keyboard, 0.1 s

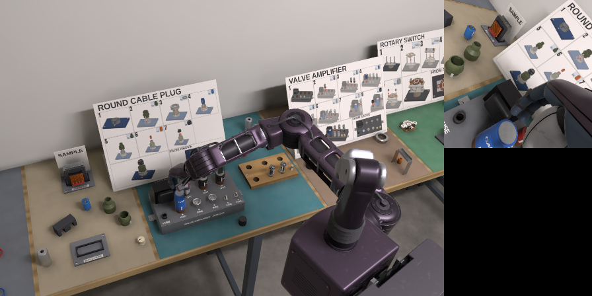R -89 1022 884, 1 100 -2, -67 3 74, 41, tips 13 12 104, 20 66 106, 5 66 105, -8 34 54, -18 33 50. Base. Camera 1162, 3 69 72, 100 -4 0

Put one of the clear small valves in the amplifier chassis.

> r5 w1
